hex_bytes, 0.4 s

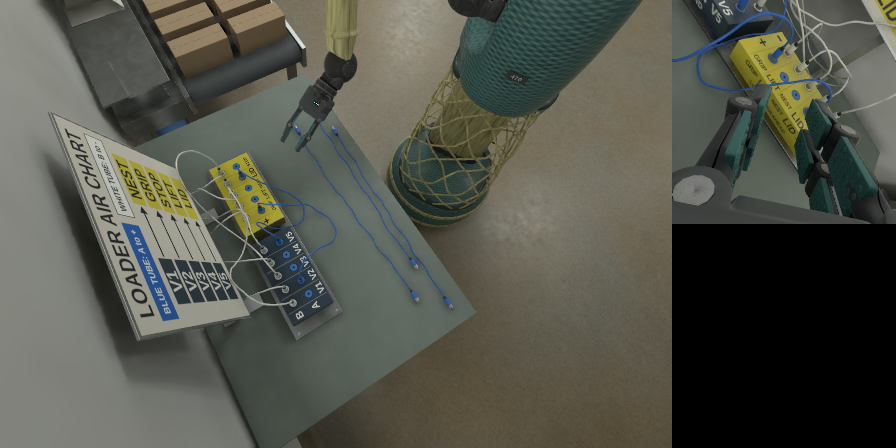R -87 816 544, -55 55 -63, -83 -41 37, 34. Base. Camera 1809, 4 94 34, 100 -4 0

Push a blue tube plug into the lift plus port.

52F8A8673AAB4254EBB1D7FF8007FD
